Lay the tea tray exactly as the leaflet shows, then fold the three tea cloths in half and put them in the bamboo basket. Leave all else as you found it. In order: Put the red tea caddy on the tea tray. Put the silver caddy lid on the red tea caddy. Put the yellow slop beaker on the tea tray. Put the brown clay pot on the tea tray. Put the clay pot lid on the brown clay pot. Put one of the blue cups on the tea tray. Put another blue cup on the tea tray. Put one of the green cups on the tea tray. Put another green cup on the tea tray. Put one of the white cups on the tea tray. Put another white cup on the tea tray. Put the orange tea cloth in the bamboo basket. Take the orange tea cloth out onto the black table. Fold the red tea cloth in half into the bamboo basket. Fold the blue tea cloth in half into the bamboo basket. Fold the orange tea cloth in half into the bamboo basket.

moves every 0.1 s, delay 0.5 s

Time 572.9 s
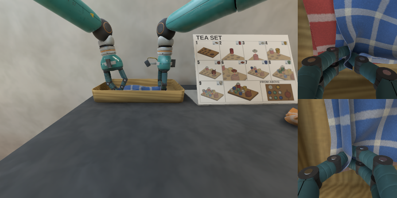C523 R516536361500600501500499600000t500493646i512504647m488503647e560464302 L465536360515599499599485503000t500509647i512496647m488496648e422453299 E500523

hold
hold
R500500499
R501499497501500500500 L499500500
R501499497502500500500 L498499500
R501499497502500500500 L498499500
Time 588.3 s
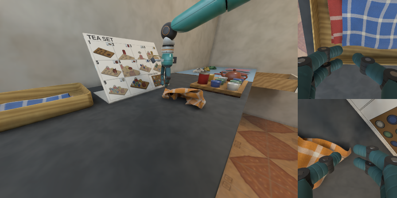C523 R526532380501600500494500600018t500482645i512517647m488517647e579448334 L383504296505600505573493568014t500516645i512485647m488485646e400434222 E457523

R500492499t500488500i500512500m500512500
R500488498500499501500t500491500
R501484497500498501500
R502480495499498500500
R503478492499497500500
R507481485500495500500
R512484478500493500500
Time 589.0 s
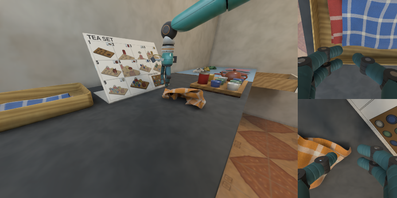C523 R526529379500600500494500600038t500472645i512527647m488527647e580448333 L383504296505600505573493568014t500516645i512485647m488485646e400434222 E457523

R514489473500492500500
R516494471500492500500
R517496470499493500500
R517497470499493500500
R517497470500492500500
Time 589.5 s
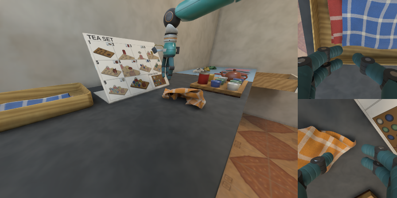C523 R528519374500600500487500599043t500469646i512530647m488529647e588444329 L383504296505600505573493568014t500516645i512485647m488485646e400434222 E457523

R516497470500492500500
R515497472499493500500e520502481
R515497474499494499500
R513497476500494500500
R512498478500494500500
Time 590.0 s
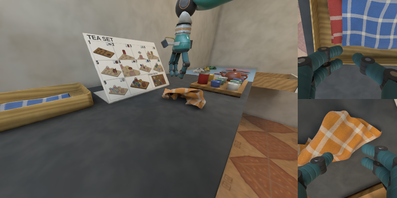C523 R537516357499600500472500596043t500469646i512530647m488529647e601442318 L383504296505600505573493568014t500516645i512485647m488485646e400434222 E457523

R511498481499495500500
R509498484499496500500
R507499487500497500500
R506499489500498499500
R505499491500498499500
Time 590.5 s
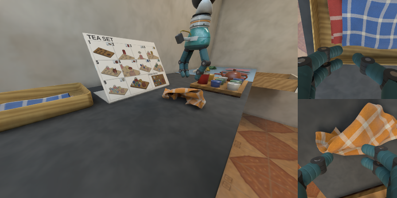C523 R543515346499600500460499592043t500469646i512530647m488529647e610444311 L382506300505600505573493568014t500516645i512485647m488485646e398436226 E457523

R504499494499498500500
R502500497
hold
R500500500
hold
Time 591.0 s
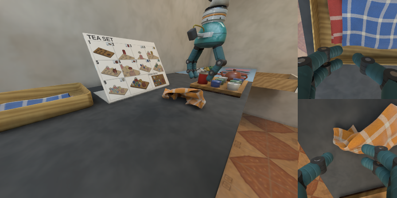C523 R548515338500600500454500589043t500469646i512530647m488529647e614444305 L382506300505600505573493568014t500516645i512485647m488485646e398436226 E457523

R500500500t500504500i500495500m500495500
R500502499t500505500
R500504498500499500500t500505500i500495500
R499505498500498500500t500503499i500497499m500497499
R499505498t500501500i500499500
R499505497500498500500t500501500m500499500
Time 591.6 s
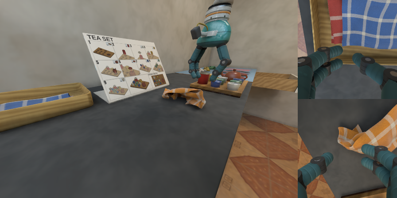C523 R549514337500600499453501588042t500470646i512529647m488529647e614444304 L382506300505600505573493568014t500516645i512485647m488485646e398436226 E457523

R499505497
R499505497500499500500
R500505498500499500500e500503501
R500505498500498499500e500503502
R499505498
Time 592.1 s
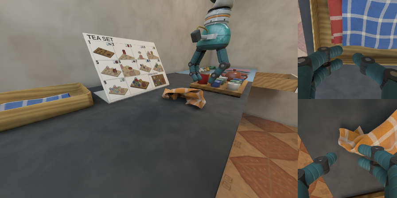C523 R548517336500600499451501587032t500475645i512524647m488524646e614443304 L382506300505600505573493568014t500516645i512485647m488485646e398436226 E457523

R499506497500499500500
R499505498500498500500
R500504498
R500505498500499500500
R499505498500499500500
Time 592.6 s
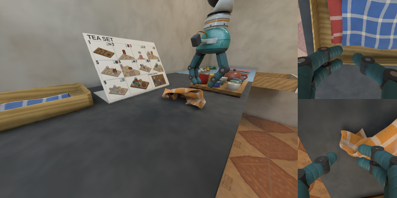C523 R550518331501600499448501586032t500475645i512524647m488524647e615442302 L383504296505600505573493568014t500516645i512485647m488485646e400434222 E457523

R499505498500498500500
R500506498500498500500
R500506498
R499505498500499500500
R499505498500498500500
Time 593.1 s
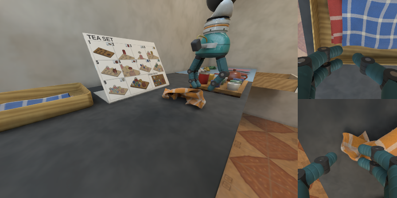C523 R548523333501600499446501584032t500475645i512524647m488524647e613444306 L382506300505600505573493568014t500516645i512485647m488485646e398436226 E457523

R500505498
R500505499
R500505499
R500506499500499500500
R499506499
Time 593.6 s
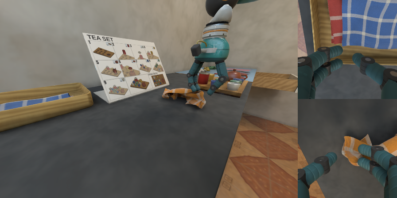C523 R547526332501600499444501583032t500475645i512524647m488524647e613443307 L381506300505600505573493568014t500516645i512485647m488485646e398436226 E457523

R499505499
R500505499
R500506499
R500506500
R500506500
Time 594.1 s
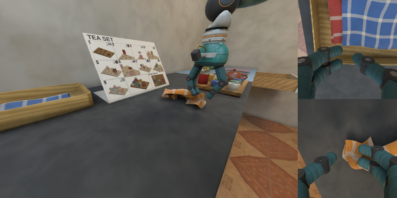C523 R547529331501600499443501582032t500475645i512524647m488524647e612443308 L382506300505600505573493568014t500516645i512485647m488485646e398436226 E457523

R500505500
R500505500
R500506500
R500506500
R500505500
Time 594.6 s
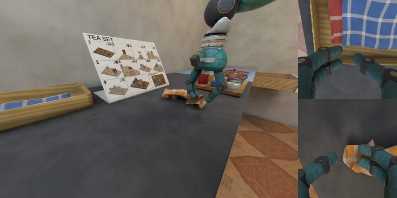C523 R547532331501600499443501582032t500475645i512524647m488524647e611443309 L382506300505600505573493568014t500516645i512485647m488485646e398436226 E457523

R500505500
R500506500
R500506500
R500505500
R500505500
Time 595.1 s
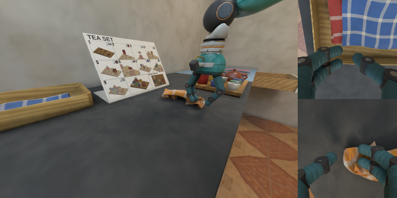C523 R547535331501600499442501582032t500475645i512524647m488524647e610443310 L382506300505600505573493568014t500516645i512485647m488485646e398436226 E457523

R500504500
R500503500
hold
hold
hold
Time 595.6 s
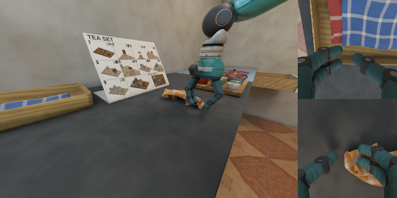C523 R547538331501600499443501582032t500475645i512524647m488524647e609443312 L382506300505600505573493568014t500516645i512485647m488485646e398436226 E457523

hold
hold
R500501500
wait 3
Rm500501499
hold
hold
R500501500
Rt500503500i500496500m500499501
Rt500505500i500495500m500497501
Ri500495500
Rt500505500i500495500m500496500
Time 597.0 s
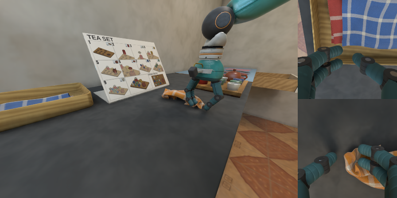C523 R547539331501600499442501582032t500475645i512524647m488524646e608443312 L382506300505600505573493568014t500516645i512485647m488485646e398436226 E457523

Rt500504500i500495500m500495500
Rt500504500i500495500
Rt500504500i500495500m500495500
Rt500504500i500495500m500495500
Rt500504500i500495500m500495500
Rt500504500i500494500m500495500
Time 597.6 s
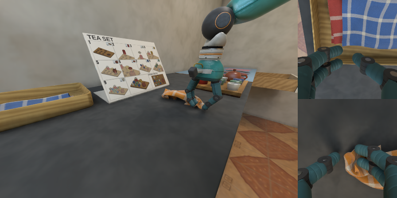C523 R547539331501600500442501582021t500482645i512518647m488521646e608443312 L382506300505600505573493568014t500516645i512485647m488485646e398436226 E457523

Rt500504500i500494500m500495500
Rt500504500i500494500m500495500
Rt500504500i500494500m500495500
Rt500504501i500494500m500495500
Rt500505500i500494499m500494499
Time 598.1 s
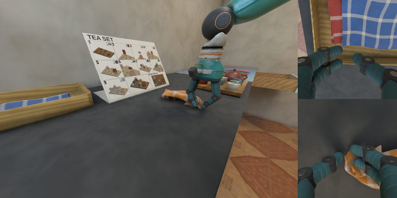C523 R547539331501600499442501582009t500487645i512511647m488515647e608443312 L382506300505600505573493568014t500516645i512485647m488485646e398436226 E457523

Rt500506500i500495499m500494500
R500501500t500502499m500493499
Rm500493499
Rt500504498m500496498
Rt500509496i500493497m500494497
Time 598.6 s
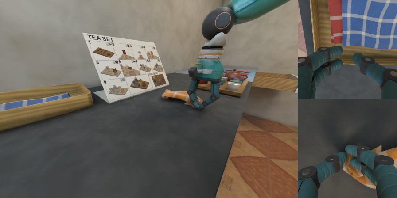C523 R547539331501600499442501582000t500491646i512505648m488510647e608443312 L382506300505600505573493568014t500516645i512485647m488485646e398436226 E457523

Rt500513495i500491496m500492496
Rt500516493i500489494m500490495
hold
hold
Rm500490496
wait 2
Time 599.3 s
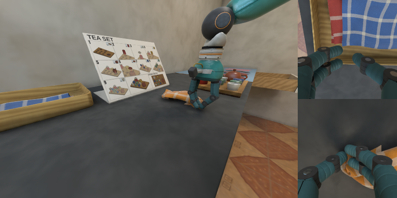C523 R547539331501600499442501582000t500493646i512505648m488508647e608443313 L382506300505600505573493568014t500516645i512485647m488485646e398436226 E457523

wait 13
R500498500t500511495i500490496m500492497
R501496500t500498498i500504499m500504499
R501495500t500481499i500520499m500518500
R501493501501500501500t500476499i500522499m500522500
R501492501t500477500i500523499m500522500
R502492502501500501500m500513500
R503494503t500495500i500508500m500506500
R504496504
R505497505
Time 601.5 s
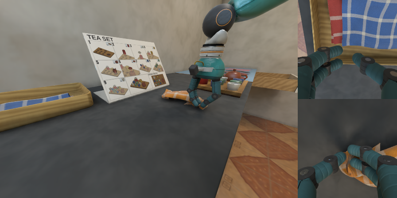C523 R547537331500600500443500582023t500479646i512518647m488520647e610443311 L382506300505600505573493568014t500516645i512485647m488485646e398436226 E457523

R505499504
R504500503
R503500503
hold
hold
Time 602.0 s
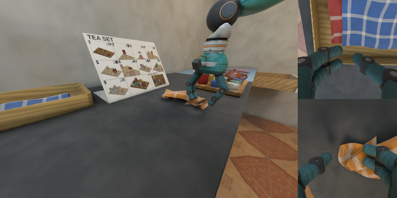C523 R549534333499600501443499582048t500467645i512532647m488532647e612442307 L382506300505600505573493568014t500516645i512485647m488485646e398436226 E457523

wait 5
R500501500
R500503500501500501500
R500505500
R500505500501500501500
R499505500501500502500
R499506500502500502500
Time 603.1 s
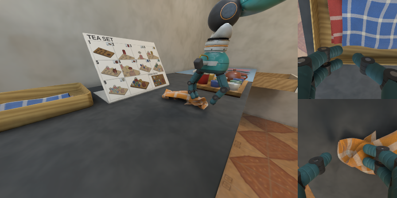C523 R550533334499600501443499582048t500467645i512532647m488532647e612442307 L382506300505600505573493568014t500516645i512485647m488485646e398436226 E457523

R500506500
R500505500501500501500
R500505500501500501500
R500504500501500501500
hold
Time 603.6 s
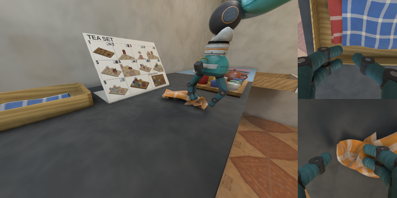C523 R550536334497600503443496582048t500467645i512532647m488532647e612442306 L382506300505600505573493568014t500516645i512485647m488485646e398436226 E457523

hold
hold
hold
R500501500
Rm500501500
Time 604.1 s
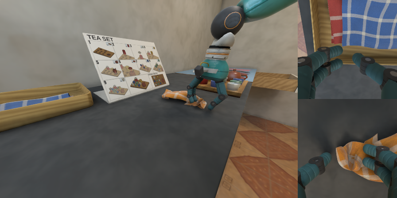C523 R550539334495600505443493582048t500467645i512532647m488532647e612442307 L382506300505600505573493568014t500516645i512485647m488485646e398436226 E457523

R500501500
Ri500501500
R500502500
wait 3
Rt500505500i500495500m500495500
hold
Rt500505500
R500500500t500505500i500495500m500495500
Rt500505500i500495500m500495500
Rt500505500i500495500m500495500
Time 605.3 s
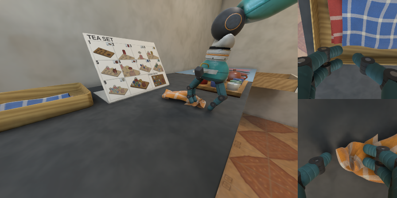C522 R550540334495600506443492582048t500467645i512532646m488532646e611443306 L381506300505600505573493568014t500516645i512485647m488485646e398437226 E457523

R500501500t500505500i500495500m500495500
Rt500505500i500495500m500495500
Rt500505500i500495500m500495500
Rt500505500i500495500m500495500
Rt500505500i500495500m500495500
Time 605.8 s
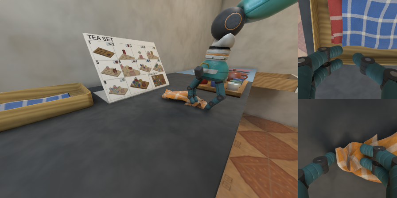C523 R550539334495600505443493582034t500475645i512526646m488526646e612442307 L382506300505600505573493568014t500516645i512485647m488485646e398436226 E457523

Rt500505500i500495500m500494500
Rt500505500i500495500m500494500
Rt500505500i500495500m500494500
Rt500505500i500495500m500493499
Rt500506500i500495500m500492499
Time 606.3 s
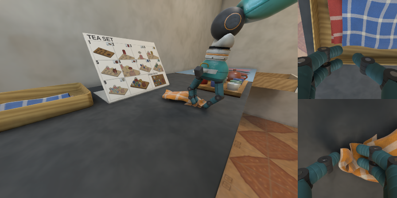C523 R550539334495600506443492582023t500481646i512520647m488522647e612442307 L382506300505600505573493568014t500516645i512485647m488485646e398436226 E457523

Rt500506500i500494500m500492499
Rt500506500i500494500m500493499
Rt500507499i500494499m500498499
Rt500507499i500493499
Rt500503499i500492499
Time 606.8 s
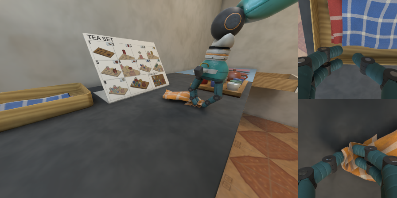C523 R550539334495600506443492582012t500487646i512514647m488518648e612442307 L382506300505600505573493568014t500516645i512485647m488485646e398436226 E457523

hold
R500500500t500507497i500495497m500495498
Rt500511495i500493496m500492497
R500501500t500515493i500490495m500489496
Rt500515493i500489495m500489496
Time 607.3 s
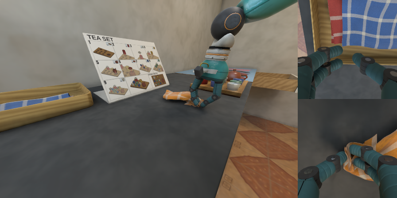C523 R550539334495600505443493582005t500492647i512510648m488517648e612442307 L382506300505600505573493568014t500516645i512485647m488485646e398436226 E457523

hold
hold
hold
hold
R500501500
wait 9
R500499500 L501500500501501500500t500502500i500498500m500498500
R500496500 L501499499
R499494501499499499500 L501498498501502500500
R499492501 L502498498501503499500
R498490502 L503498498502503499500
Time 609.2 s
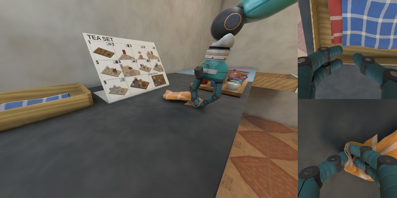C523 R550539334495600505443493582003t500493646i512509648m488517647e612442307 L382506300505600505573493568014t500516645i512485647m488485646e398436226 E457523

R498487502499499499500 L503498497502503500500
R498485502 L503496496502504500500
R497483503499499499500 L504496496502504499500
R497481503498499498500 L504496495503505499500
R496479503498499498500 L504496495504506500500
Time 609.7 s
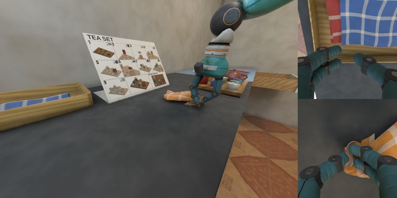C523 R549535335496600504442494581000t500495646i512510648m488514646e612442306 L383505299506600507576491565018t500518645i512483647m488483646e397435223 E457523

R495477503498499498500 L504496495504506500500
R494475504498499498500 L505495494504506499500
R493475506499499499500 L505494494504507499500
R492474506500498500500e498504505 L505494493504508499500
R491474506 L506495493504508499500
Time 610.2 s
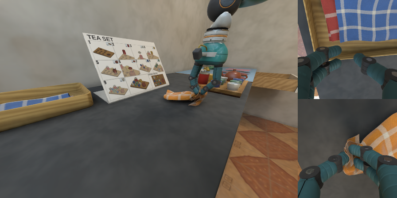C523 R548525336498600501440498580000t500495646i512510648m488514646e612442306 L385503297508599512581487557018t500518645i512483647m488483646e395433217 E457523

R491475506500499500500 L507494493505508499500
R490475507500498500500 L507494492505508499500
R489474507 L507493492505509499500
R490474508500499499500 L507494492505509499500
R490475508500499499500 L507494492505509499500
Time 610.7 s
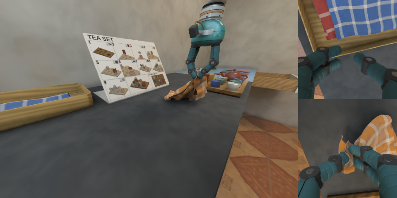C523 R545509335500600500438500578000t500495646i512510648m488514646e613441305 L389498290511598518588482544018t500518645i512483647m488483646e394430206 E457523

R490475507500498500500 L507495493505509499500
R490475507 L507495493505508499500
R490474507500499500500 L508495493505508499500
R489475507500498500500 L508495493505509499500
R489475507 L509495493505509499500
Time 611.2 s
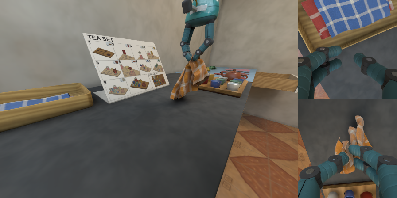C523 R540495340500600500436500577000t500495646i512510648m488514646e608440311 L393495286516595526593477527018t500518645i512483647m488483646e391429197 E457523

R488475506500499500500 L509495494506509499500
R486476503500498500500 L508496494507507499500e499499486
R485477501 L508497493507506500500e499500484
R482478499500498500500 L509496494508505500500e498503482
R480481497500498500500 L509497494509504500500e498504481
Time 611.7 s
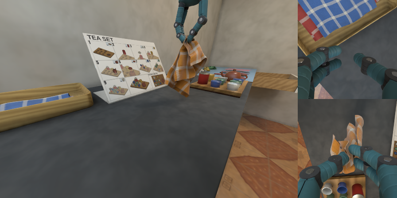C523 R534481344500600500434500575000t500495646i512510648m488514646e602439317 L398492282522592532596474509018t500518645i512483647m488483646e390431189 E457523

R478483494500497500500 L509497494510503500500
R477487491500496499500 L509498494510504500500
R477490488500496500500 L509498495509504499500
R477492487500497500500 L509498495509503499500
R477495486500497500500 L509498495509503500500
